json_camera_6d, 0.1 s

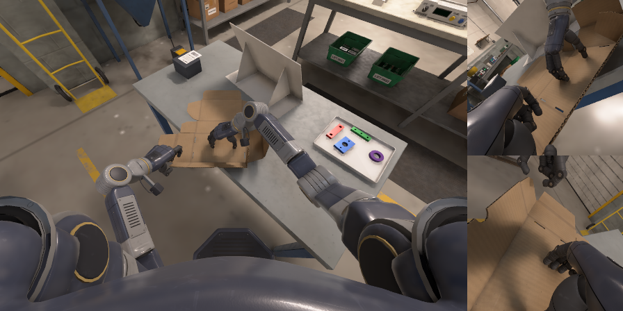R -44 -42 759, -1 49 87, -100 -9 3, 78, tips 15 0 124, 21 94 125, 4 94 125, -13 94 122, -27 92 108. L -223 28 671, 13 27 95, -47 86 -19, 29, tips 15 -16 109, 16 -76 107, 7 -44 74, -10 -41 66, -22 -39 59. Base. Head 0 60. Camera 1454, 0 -50 -87
{"right": {"position": [-0.044, -0.042, 0.759], "rotation": [-0.091, 0.869, -0.487, -0.996, -0.085, 0.033], "gripper": 0.078, "thumb": [0.015, 0.000, 0.124], "index": [0.021, 0.094, 0.125], "middle": [0.004, 0.094, 0.125], "ring": [-0.013, 0.094, 0.122], "little": [-0.027, 0.092, 0.108]}, "left": {"position": [-0.223, 0.028, 0.671], "rotation": [0.876, 0.422, -0.236, -0.466, 0.865, -0.185], "gripper": 0.029, "thumb": [0.015, -0.016, 0.109], "index": [0.016, -0.076, 0.107], "middle": [0.007, -0.044, 0.074], "ring": [-0.010, -0.041, 0.066], "little": [-0.022, -0.039, 0.059]}, "base": [0.000, 0.000, 0.000], "head": [0.001, 1.052]}

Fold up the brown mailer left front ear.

{"right": {"position": [-0.043, -0.034, 0.772], "rotation": [-0.093, 0.862, -0.498, -0.996, -0.079, 0.050], "gripper": 0.063, "thumb": [0.014, 0.008, 0.125], "index": [0.022, 0.093, 0.125], "middle": [0.002, 0.101, 0.127], "ring": [-0.013, 0.094, 0.122], "little": [-0.028, 0.095, 0.107]}, "left": {"position": [-0.222, 0.033, 0.684], "rotation": [0.903, 0.373, -0.212, -0.412, 0.892, -0.188], "gripper": 0.029, "thumb": [0.016, -0.016, 0.107], "index": [0.015, -0.078, 0.108], "middle": [0.007, -0.044, 0.074], "ring": [-0.010, -0.041, 0.066], "little": [-0.021, -0.039, 0.060]}, "base": [0.000, 0.000, 0.000], "head": [0.001, 1.052]}
